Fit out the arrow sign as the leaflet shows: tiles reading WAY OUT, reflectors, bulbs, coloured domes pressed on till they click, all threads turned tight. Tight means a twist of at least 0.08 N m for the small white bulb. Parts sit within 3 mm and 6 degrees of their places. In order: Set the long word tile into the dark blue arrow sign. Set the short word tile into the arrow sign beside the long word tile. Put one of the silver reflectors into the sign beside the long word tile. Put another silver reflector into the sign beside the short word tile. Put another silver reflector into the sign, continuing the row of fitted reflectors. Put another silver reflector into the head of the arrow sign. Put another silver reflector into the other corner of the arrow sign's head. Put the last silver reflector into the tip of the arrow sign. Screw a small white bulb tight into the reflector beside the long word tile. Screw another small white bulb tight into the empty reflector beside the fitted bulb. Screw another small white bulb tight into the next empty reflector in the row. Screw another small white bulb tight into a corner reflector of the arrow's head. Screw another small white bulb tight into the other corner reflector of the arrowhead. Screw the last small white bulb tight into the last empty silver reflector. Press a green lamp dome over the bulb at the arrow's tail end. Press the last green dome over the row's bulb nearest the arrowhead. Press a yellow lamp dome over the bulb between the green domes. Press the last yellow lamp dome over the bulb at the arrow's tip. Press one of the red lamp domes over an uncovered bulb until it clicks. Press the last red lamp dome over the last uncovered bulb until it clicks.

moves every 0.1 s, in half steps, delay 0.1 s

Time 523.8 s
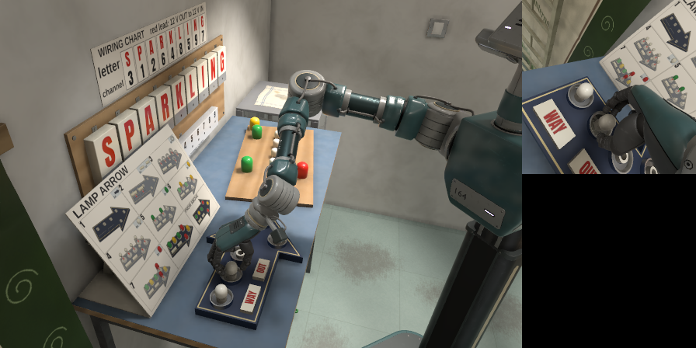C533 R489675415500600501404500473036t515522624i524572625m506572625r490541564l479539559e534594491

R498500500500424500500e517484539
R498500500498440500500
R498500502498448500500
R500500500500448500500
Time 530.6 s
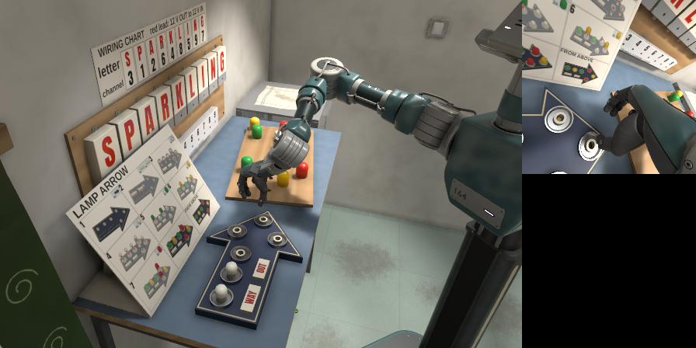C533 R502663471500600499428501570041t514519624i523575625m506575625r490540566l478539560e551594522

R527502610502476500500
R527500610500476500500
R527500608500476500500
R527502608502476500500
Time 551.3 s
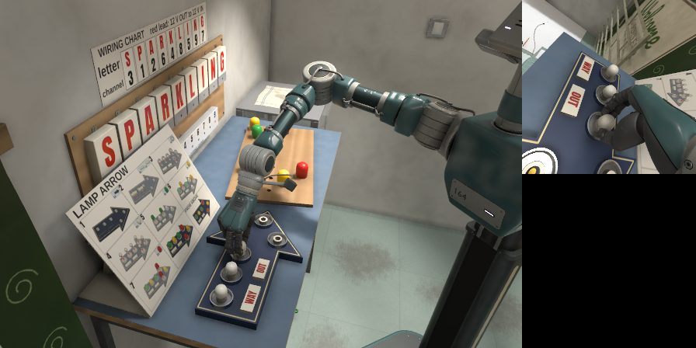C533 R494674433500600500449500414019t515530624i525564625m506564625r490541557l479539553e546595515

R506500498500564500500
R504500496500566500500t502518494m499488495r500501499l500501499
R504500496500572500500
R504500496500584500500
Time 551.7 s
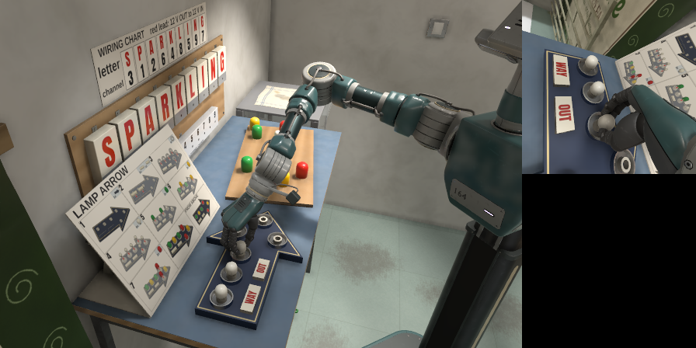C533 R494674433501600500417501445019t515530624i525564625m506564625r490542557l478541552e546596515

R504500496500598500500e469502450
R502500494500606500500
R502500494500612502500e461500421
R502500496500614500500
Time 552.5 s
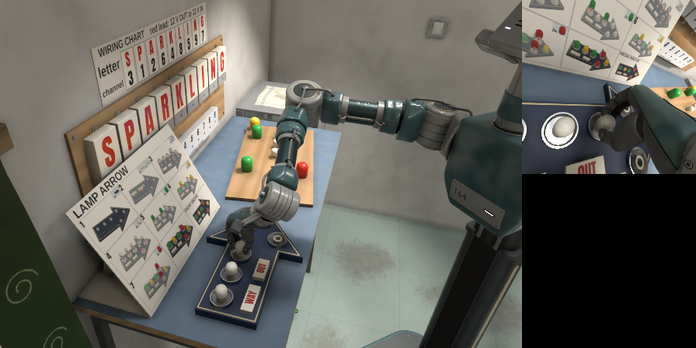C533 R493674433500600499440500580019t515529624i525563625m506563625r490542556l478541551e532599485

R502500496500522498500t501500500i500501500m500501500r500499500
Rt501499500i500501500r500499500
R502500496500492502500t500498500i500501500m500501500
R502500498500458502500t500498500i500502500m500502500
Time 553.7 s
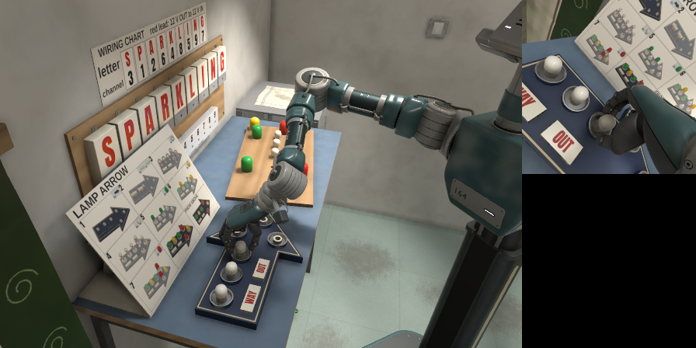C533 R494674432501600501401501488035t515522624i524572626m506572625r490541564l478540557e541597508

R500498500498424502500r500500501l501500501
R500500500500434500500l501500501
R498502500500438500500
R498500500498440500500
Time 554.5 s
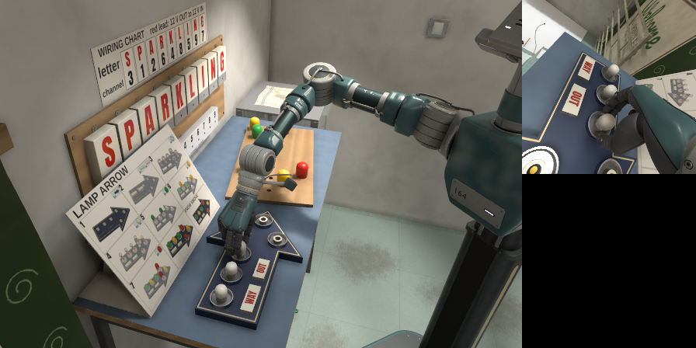C533 R494674433500600501459501409035t515522624i524572626m507572625r490541566l479539559e546597516

R504502498500424500500
R504500496500414500500e474524462
R502500496500402500500
R500500496500390502500
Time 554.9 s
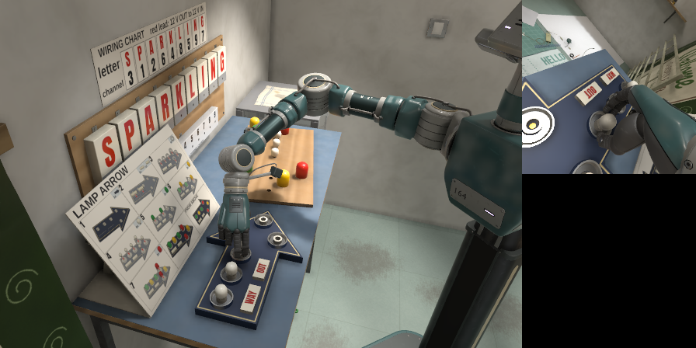C533 R494674434500600500511500401035t515522624i524572626m507572625r490541566l479539559e542602510

R502502496502386500500e455518399
R502502496502384500500
R500500496502384502500e469508390
R502500498504384502500
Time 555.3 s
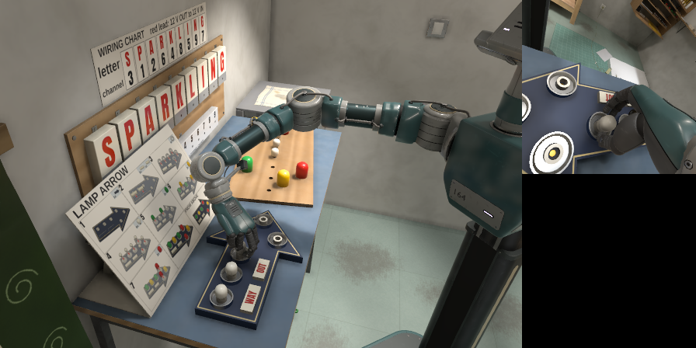C533 R493674433500600499580500440035t515522624i524572626m507572625r490541566l479539559e533606490

R502500498504384502500e486498407
R502500500504402500500
R500498500506444500500
hold
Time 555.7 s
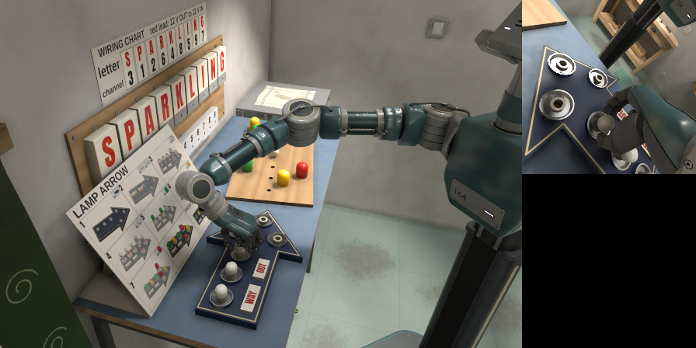C533 R493674433501600498599499514035t515522624i524572626m507572625r490541566l479539559e530606471

R502500502502498502500
R502500500
hold
Rt500504500i500494500m500495500
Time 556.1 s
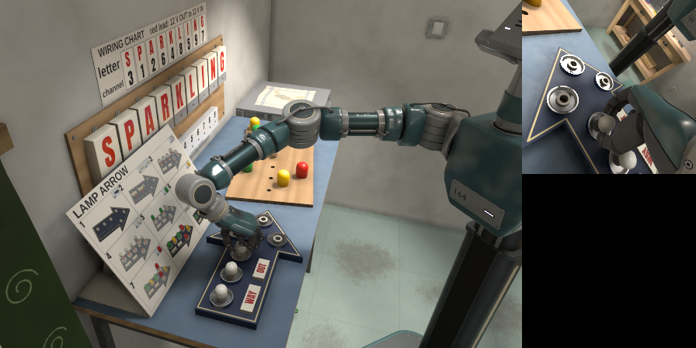C533 R493674433501600499598500522035t515522624i524572626m507572625r490541566l479539559e530606470

R502500498502506500500t500509500i500489500m500490500
R502500500500524500500t500511500i500488500m500488500
R504500500500564500500t500509500i500493499m500494499e503502544
R504502502500598502500t501507498i499495498m499496498r500500499
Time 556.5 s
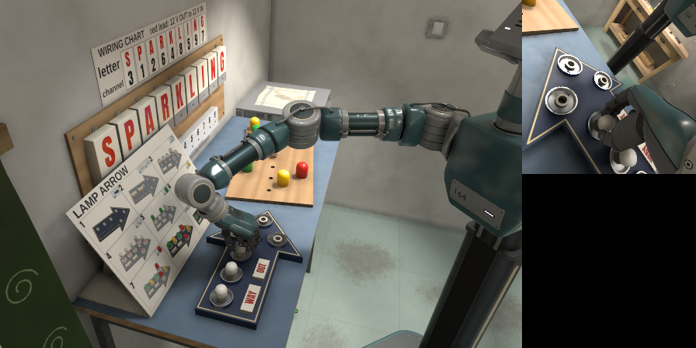C533 R493674433501600500599499515022t515528625i524564626m507565626r490541566l479539559e530606470

R502502502498614500500t503520493i498490496m499491495r500500497l500500498
R502502502498616500500t505530487i497484494m499485493e526498614
R504502500498616500500t505530487i497484494m499485493r500500497l501500497
R504500500498616500500t505530487i497482493m499482492r500500497
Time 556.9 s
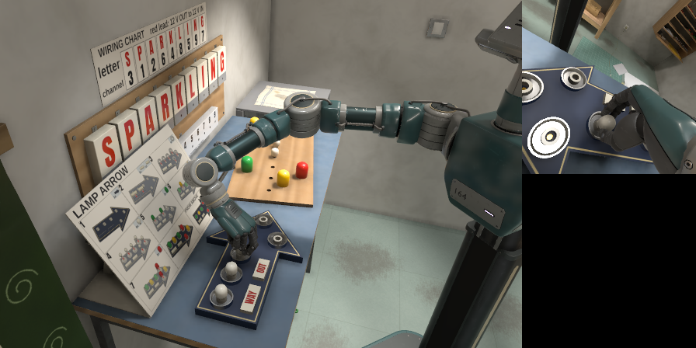C533 R493674433500600500582500443019t514530624i524563626m506564625r490541564l479539557e533606488

R504500500498616500500r500500497l501500498e549486611
R504500500498610500500r500500497l500500498
R504500500498596500500e543476571
R502500500498584502500r500501497l500500498
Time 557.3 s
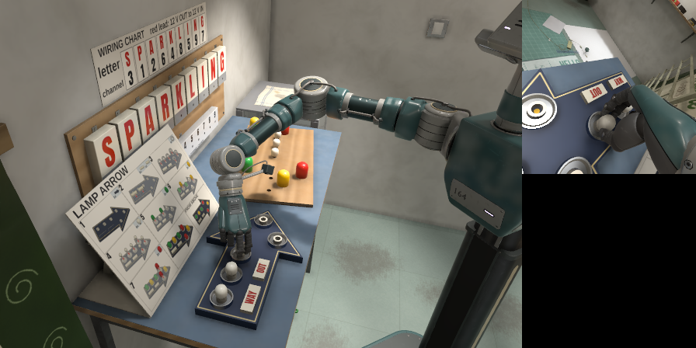C533 R494674433500600501515501401018t514531624i525562625m505564625r490540560l479540555e541602509

R502500500500576502500e524464532
R504500500500568502500
R504500500500560500500i495481493r499501498l500501499
R504500500498556500500e511496515
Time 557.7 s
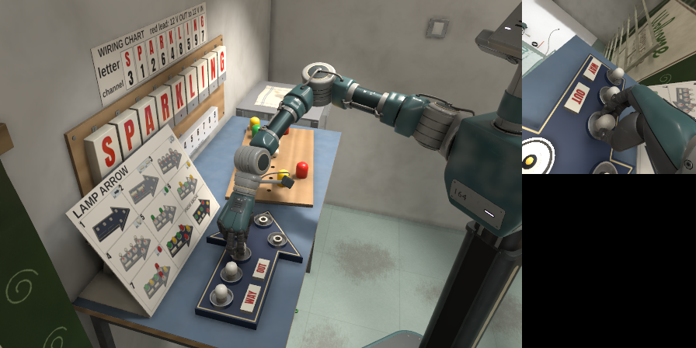C533 R494674433500600501460501408017t515531624i526563626m505563625r491541558l479540553e546595515

R504500498500558500500
R504500498500562500500m501484493r500501499l500501499
R504500498500564500500
R504500498500568500500
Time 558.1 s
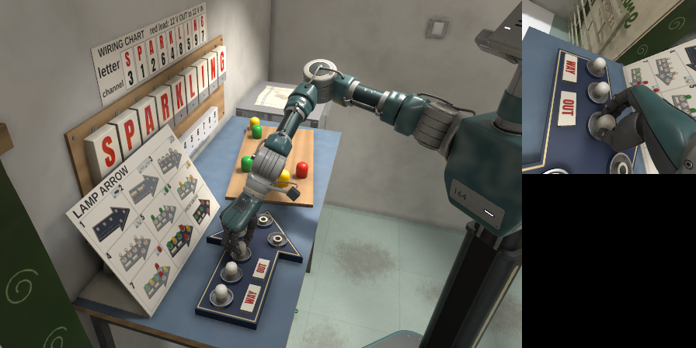C533 R494674433501600500426500433018t515531624i524563626m505563625r490542556l478541552e546594515

R502500496502580500500
R502500496502598500500
R502500496500608500500e462504433
R500500496500614500500
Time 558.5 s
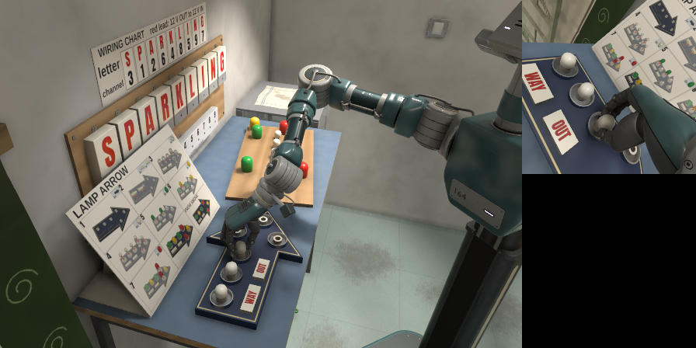C533 R494674433500600500401500485018t516531624i524563626m506564625r490543556l478541551e541596509

R500500496500616500500e462508411
R500500496500616500500
R500500496500614498500e475516418
R500500496500612498500t503528489i497483494m499486494
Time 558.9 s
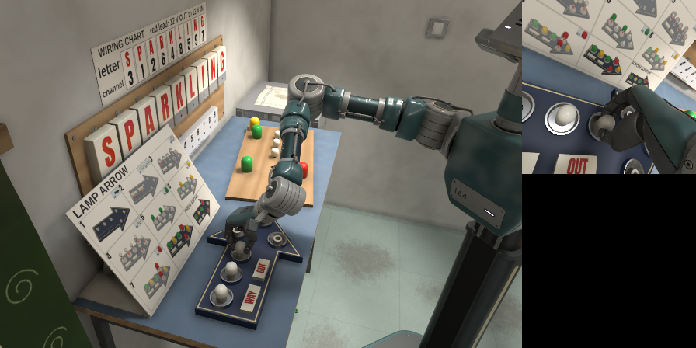C533 R493674433500600499422500563018t515530624i524562626m506563625r490543556l478541551e533598490

R502500496500580498500t501513497i499492498m500493498
R502500496500532500500t501500500i500501500m501500500
R502500498500502500500t501499500m501501500
Rt501499500i499502500m500501500
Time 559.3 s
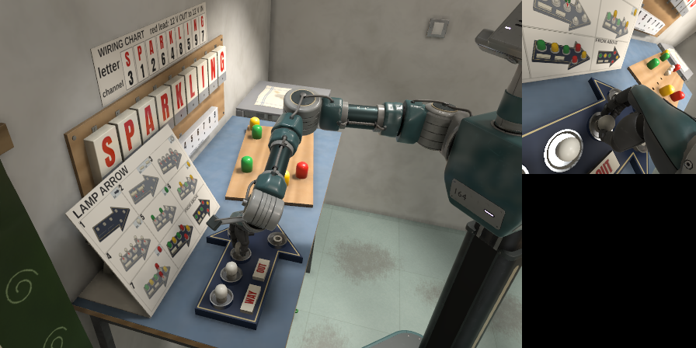C533 R493674433500600500467500594020t514529624i525563626m506564626r490543556l478541551e531601479

R502500496500468500500t501498500i499502500m500502500e506486530
R502500496502424500500t501497500i500504500m500503500
R504500498502398500500t500494500i500508499m500507499r500500503l500500503
R504500500502392500500i500506499m500507499r500499504l500499503e528484596
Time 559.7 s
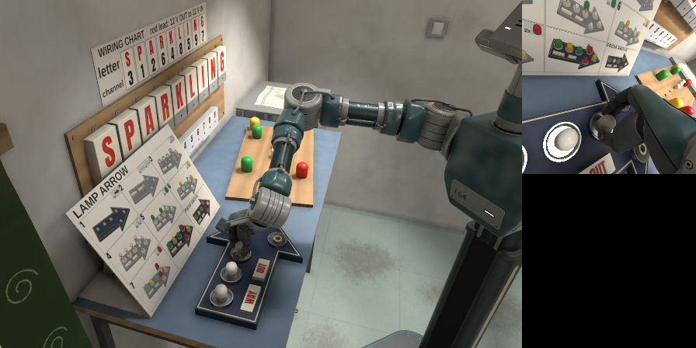C533 R493674432500600500443500582026t515526624i524567626m506568626r490543556l478541551e532599483

R504500500500390500500i500503500m500503500r500498507l501498506
R504500500500390500500t500499500r500499504
R504502502500392502500r500500503l500500503e549496602
R502500502500392502500m500499500r500500502l500500502
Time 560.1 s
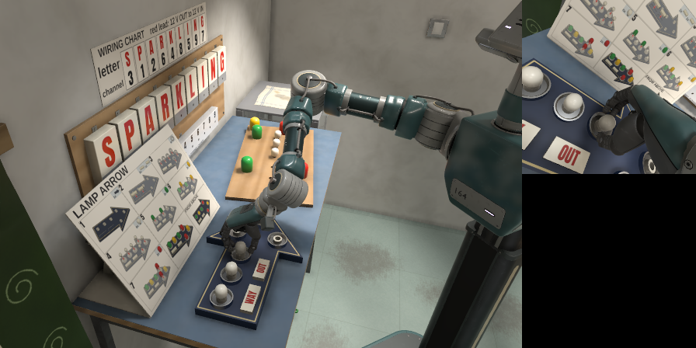C533 R494674432501600500402501517036t515522624i524572626m506573626r490541562l479539557e538597501

R502500500500402502500r500499503
R500500502500416500500r500500502e531492546
R502502500500426500500r500500502l500500501
R500500500498434500500r500500501
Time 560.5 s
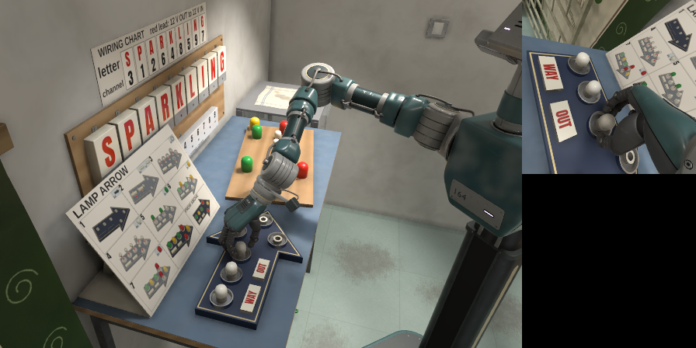C533 R494675433501600501414501449036t515521624i524572626m506572626r490540565l478539559e545595514

R498500502500440500500
R498500500500444500500e507516513
R500500496500444500500e503538510
R502504498500440500500e503556512
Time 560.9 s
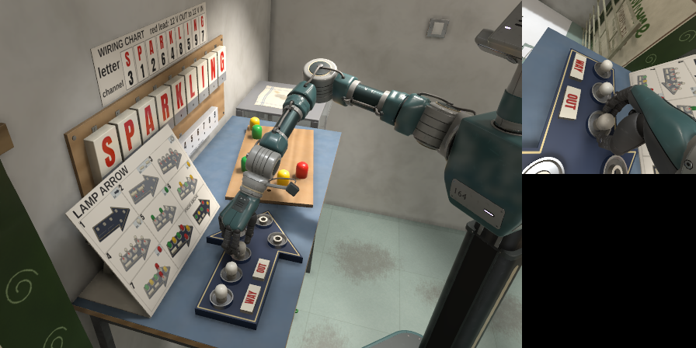C533 R494674433500600501445501416036t515521624i524572626m506572626r490540566l478539560e546594515

R502502498500432500500
R504502498500428500500
R502500494498416500500e482550469
R502502496500402500500
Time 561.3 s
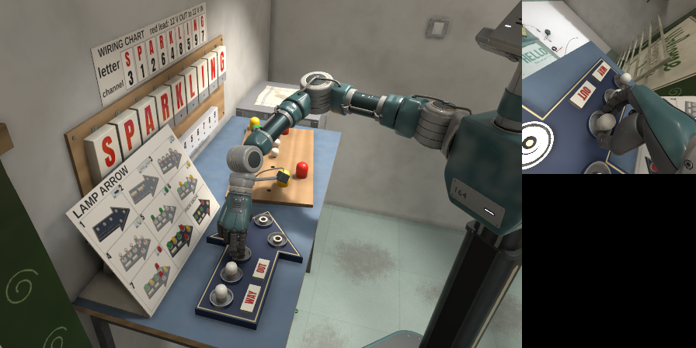C533 R494674433500600501489501401036t515521624i524572626m506572626r490540566l478539560e544603514

R502504498500392500500
R500500496500390502500e458512409
R502500498502390502500
R500498498504390502500e465498393
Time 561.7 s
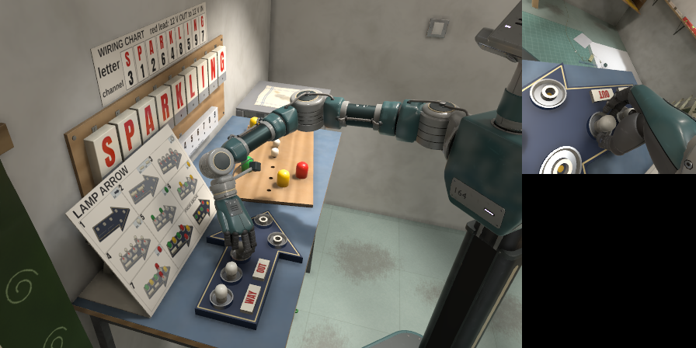C533 R494675433500600499559499419036t515521624i524572626m506572626r490540566l478539560e537610499

R500500498504390500500
R500498498504390502500i500497500m500498500e480490402
R502500498504424502500t500506501i500492500m500493500
R502498500504472502500t500512501i500487500m500488500
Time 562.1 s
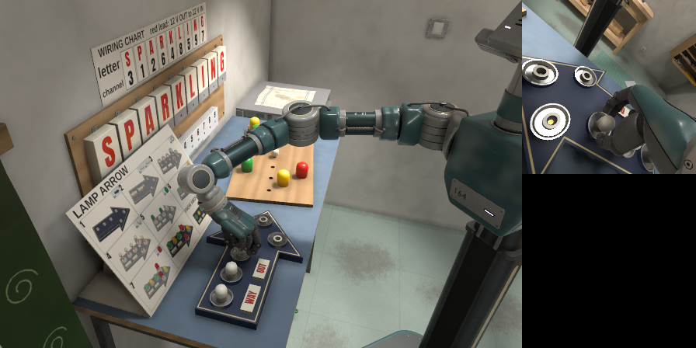C533 R493675433501600498599499486035t515521624i524571626m506571626r490540566l478539560e531609477

R500500504504530500500t500512500i500493500m500489500
R502500502502580500500t500501499i499496499
R502502502500608500500t502511497i498493498m499495497r500500499e519502602
R502502504500616500500t504524492i498487496m499490494r500500497l501500498
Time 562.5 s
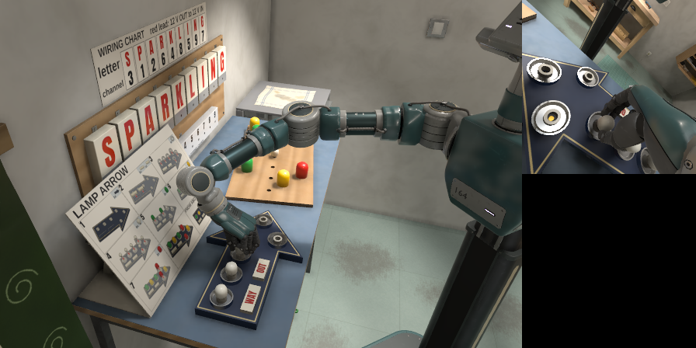C533 R493674433500600500596500473021t514527625i524563626m507563627r490540566l478539560e531609480

R502500502500616500500t505534487i497483494m499485492
R504500502500616500500t506534486i497482493m499484492r500500497l501500497e546490615
R504500502500616500500r500500497
R504500502498614500500i497481493r500500497l501500498e548474589
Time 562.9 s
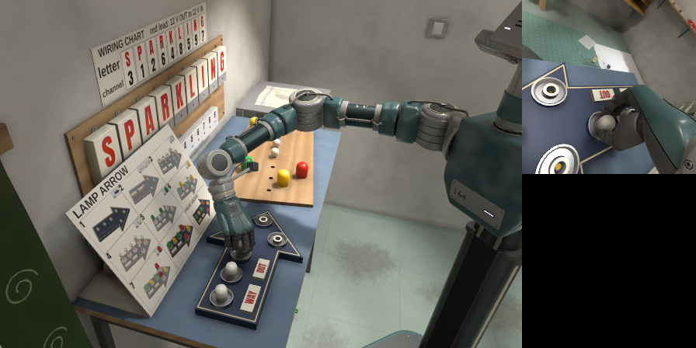C533 R494675433500600501546500411018t513530624i524563626m505563625r490540563l479539557e538608502

R504500502498600502500r500500497l500500498
R504500500500582502500m501483492r500500497l500500498
R504500500500570502500
R504500500500564500500r500501498l500501498
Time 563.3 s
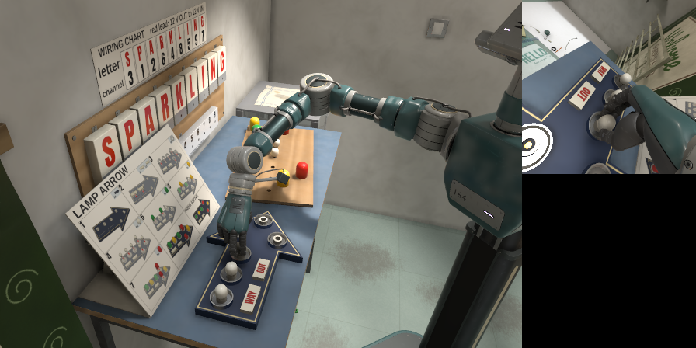C533 R494675433500600501476501403018t513530624i525563626m505563625r490540559l479540554e545603515

R506500500500562500500e509476511
R506500500500562500500
R506500498500560500500t507532487r499501498l500501498
R506500498500564500500
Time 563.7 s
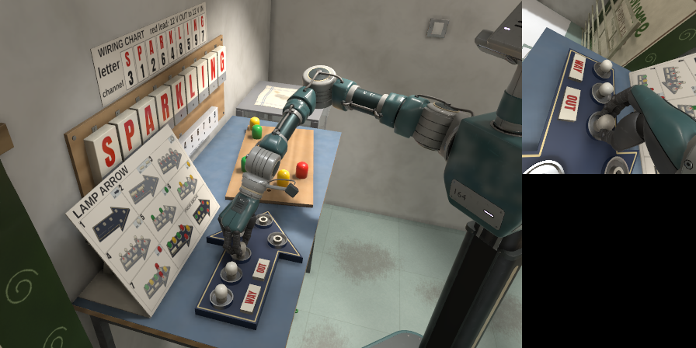C533 R494675433501600500436501423018t513530624i525563626m507563626r490541558l479541553e547598517

R506500496500574500500
R506500496500584502500i495480492r500502499e482504473
R504500496500594500500
R504500494500606500500
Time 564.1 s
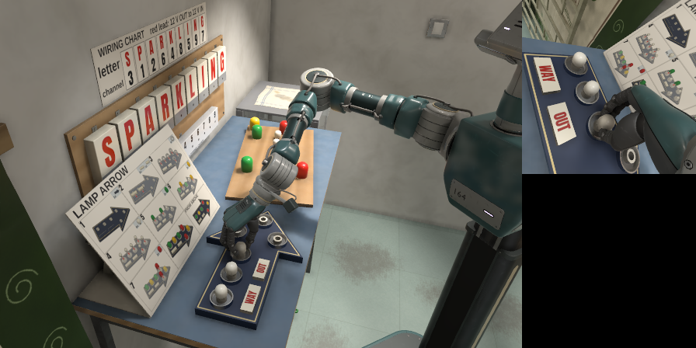C533 R494675433500600500406500466018t514530624i525563626m507563626r490542556l478541551e544599513

R502500496500614500500e459504423
R502500496500616500500
R502500496500616500500e468512416
R504498500500616500500t516532487i497484494m498480491
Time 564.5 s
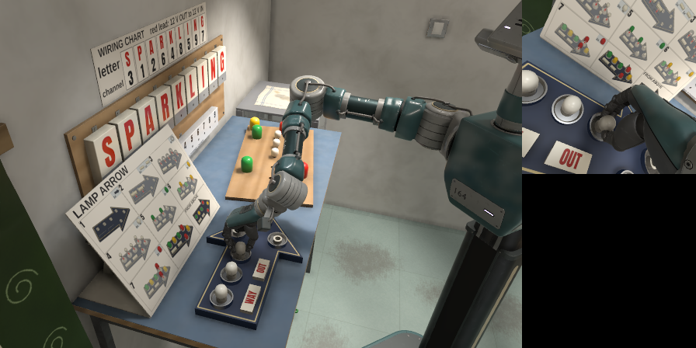C533 R493675432500600499409501542017t507530624i524561625m508565626r490543555l478541551e535600496

R508498501502588498500t521531487m497479490
R510498501502544498500t525530488
Rt528529489i497489495e498496498
hold
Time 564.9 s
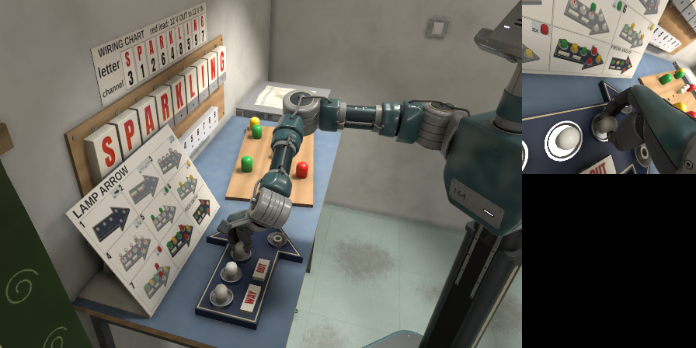C533 R492675432500600500448500585012t500534622i525557625m506565626r490543555l478541551e531604483

Rt528526490m499480491
Rt524524491m499482492
R506498500500496498500t513511498i498495498m500491497
R506498500500486500500t499500500i500499500m501500500
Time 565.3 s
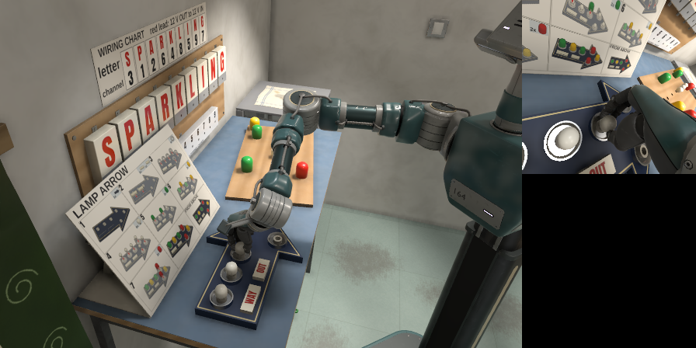C533 R493675432500600500448500586012t501534622i526558625m504565626r490543555l478541551e531603483

R506498500500484500500t499499500i499500500m501501500
Rt499498500i499501500m501502500
Ri499501499m501502499
Rt500497500i499501499m500503500
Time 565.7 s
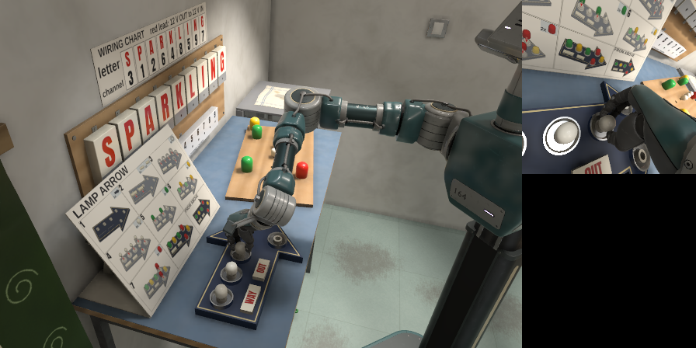C533 R493675432500600500441500581017t500532622i527561626m505567626r490543555l478541551e532602485

R504488498t506490501i499508499m500508500r500499502l501498502
R504470498t510493502i498508500m500503500r500498506l501498505
R505452510t510495501i497507500m500502499r500499505l500499504
R508446531t507494501i498506501m500504500r500499502l500499502
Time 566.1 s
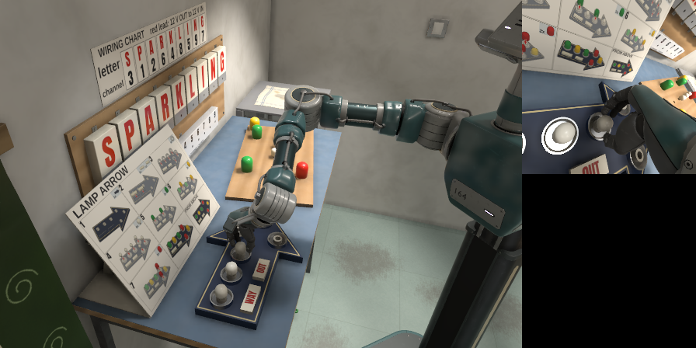C533 R494672432500600500441500581031t506525623i525568625m506573626r490542558l479540553e532601485

R512456561t505495501m500503500r500498504l500500502
R518476587m501501500e537486601
R523492606500502500500t502499500e549492611
R525498610m500499500r500500502l500500502
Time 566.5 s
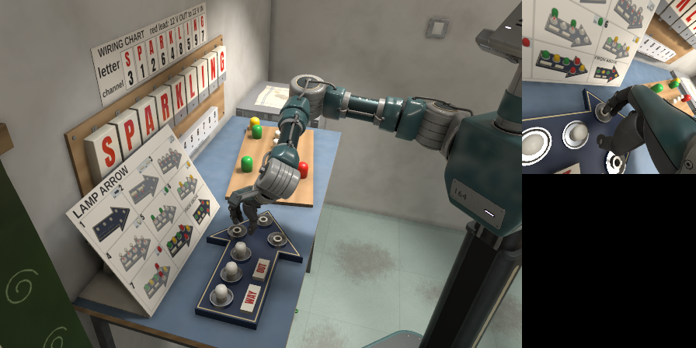C533 R496663444500600500441500581041t514519625i523574626m506575626r490540563l478539557e536597498

R525502610
R523500610
R523502610502502500500r500501501l501500501
R525502608l501500501
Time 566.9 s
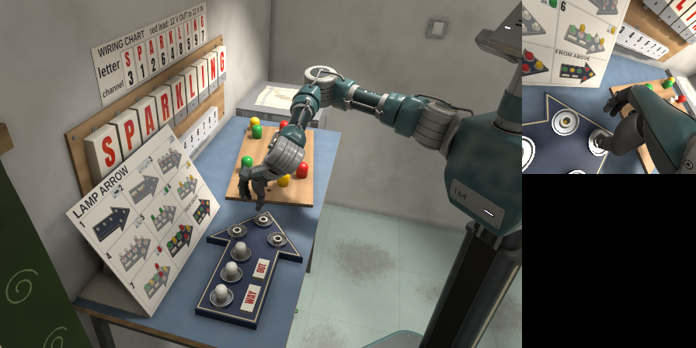C533 R501663468500600499442500581040t515519624i523574626m506575626r490540565l478539558e548598519

R525502608
R523500608
R523500610
R523500610500502500500
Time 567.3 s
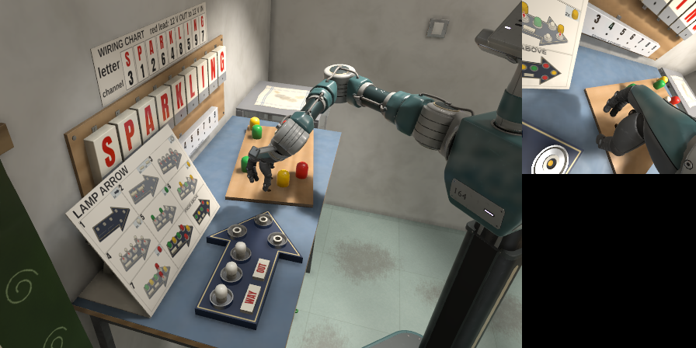C533 R506663491500600500442500582040t515519624i523574626m506574626r490540566l479539559e566602536

R523502608
R523502608502502500500e602524539
R523500608e598528531
R523502608
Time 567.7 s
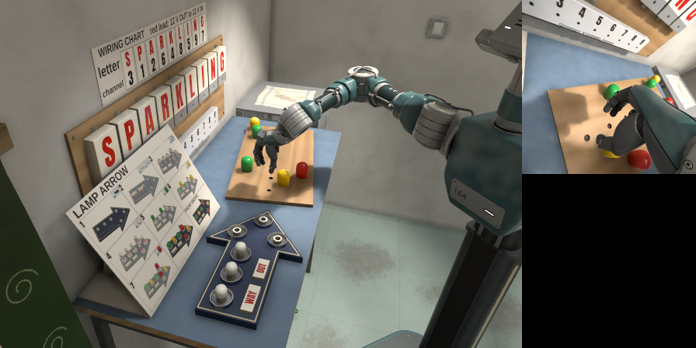C533 R511663515500600500443500582040t515519624i523574626m506574626r490540566l479539559e587606547

R521502610
R521502608500502500500
R523502608
R523502608e558514502
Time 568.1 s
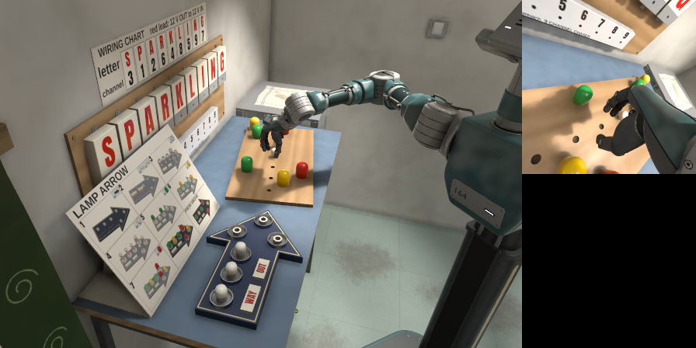C533 R516663538500600500443500582040t515519624i523574626m506574626r490540566l479539559e605610550

R520508598
R517518581502502500500
R511518551
R505510520
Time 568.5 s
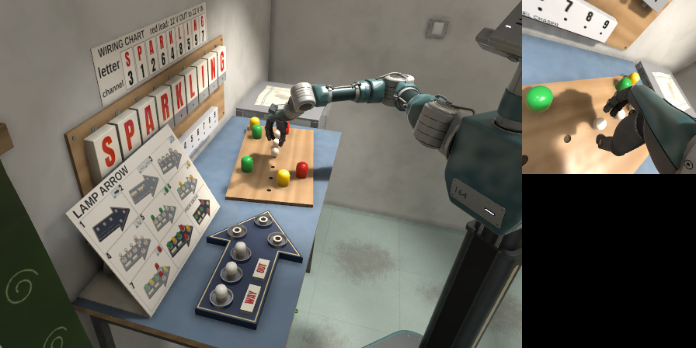C533 R520665559500600499444501583040t515519624i523574626m506574626r490540566l479539559e616612551

hold
hold
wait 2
R498500496
R494500494
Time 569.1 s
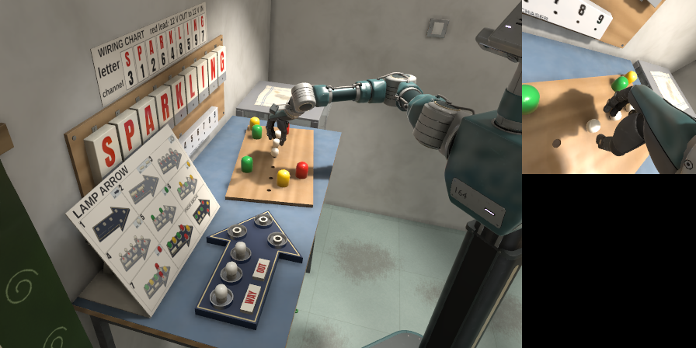C533 R521666562500600500444500583040t515519624i523574626m506574626r490540566l479539559e617612551

hold
hold
hold
R498528496
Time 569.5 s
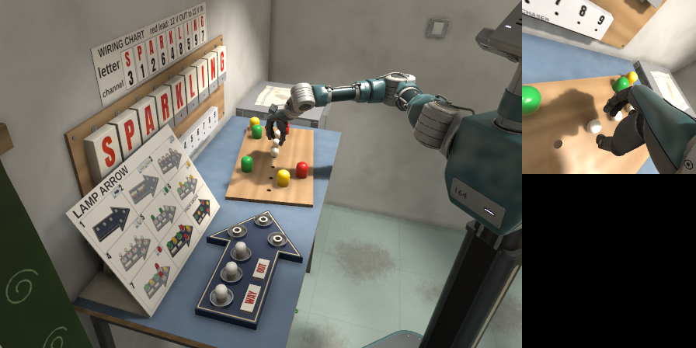C533 R520666562500600500445500583040t515519624i523574626m506574626r490540566l479539559e617612551

R496554498
R498558498e488510499
R500544498t500503500i500497500m500497500
R500530496t500508500i500491500m500491500
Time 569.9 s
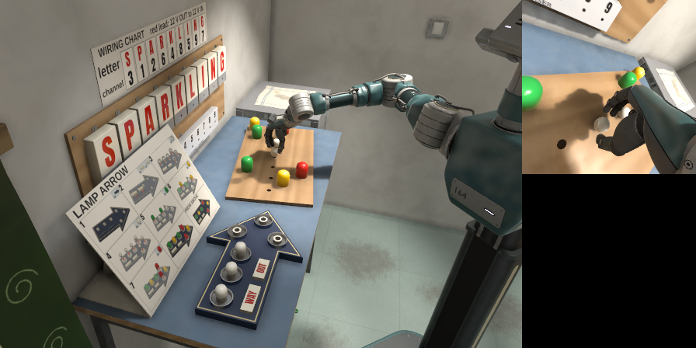C533 R520675562500600500444500583040t515519624i523574626m506574626r490540566l479539559e615612551

R500518496t500512500i500487500m500488500
R500508496t500511500i500487500m500487500
Rt500509500i500493500m500494500
Rt501505498i499497498m500498498
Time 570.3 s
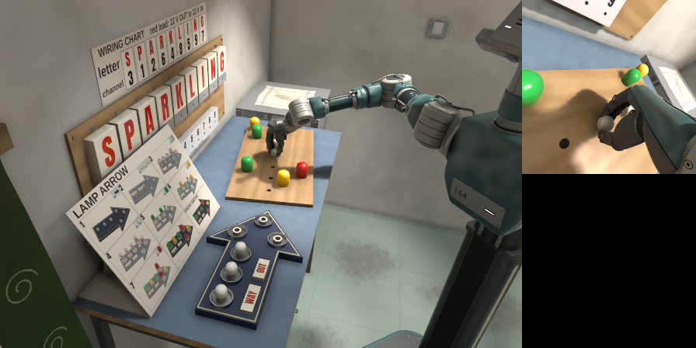C533 R520678562500600500444500583021t514527625i524563627m506563627r490540566l479539559e615613551

R500504496t502513495i499494497m500495496r500500497l500500498
Rt503521492i498490496m500491495
Rt502521493m500490496r500500497l501500497
Ri498488496m499489496r500500497
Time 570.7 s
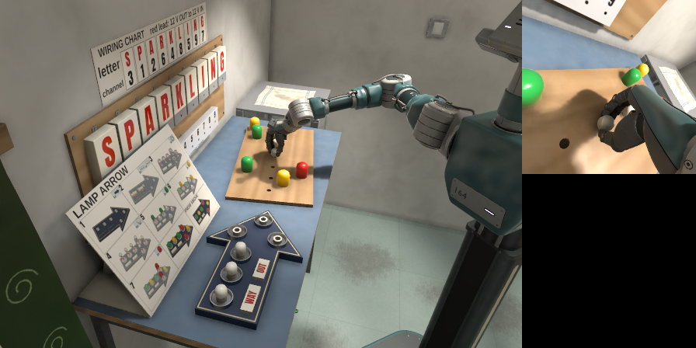C533 R520679562500600500444500583019t515529624i524563626m506564625r490540564l479539557e615613551

Rr500500497l501501498
R500496496r500500497l500500498
R500490496m500490496r500500497l500500498
R500482496
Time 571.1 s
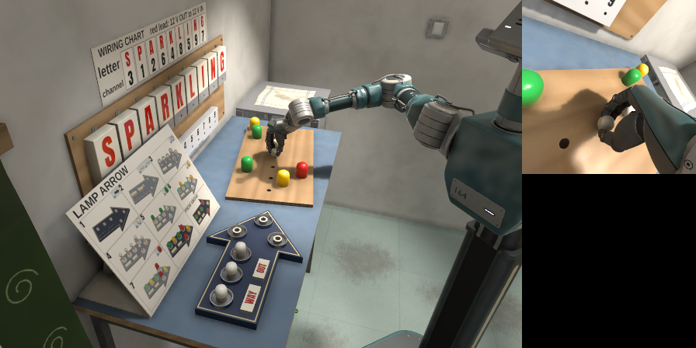C533 R520678562500600500444500583019t515529624i524563625m505563625r490540560l479540554e615613551

R498476496500498500500t502521493r500501497l500501498
R497462488500482500500
R494452474500464500500
R486458445500448500500r499501499l500501499
